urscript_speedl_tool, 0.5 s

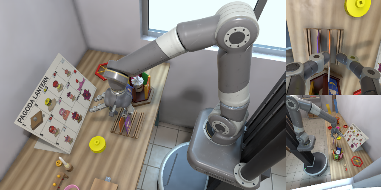R -130 811 516, -10 99 3, -96 -10 27, 11, tips 0 -19 176, 30 122 159, 0 16 178, -30 124 157. Base. Camera 970, -2 79 61, 100 2 0

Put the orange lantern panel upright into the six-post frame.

speedl(in_tool([-0.003, -0.012, 0.026, 0.00, 0.00, 0.00]), a=5)
rq_move(236)
set_thumb([0.000, 0.000, 0.000])
set_index([0.000, 0.000, 0.000])
set_middle([0.000, 0.000, 0.000])
set_ring([0.000, 0.000, 0.000])
set_base([0.000, 0.000, 0.000])
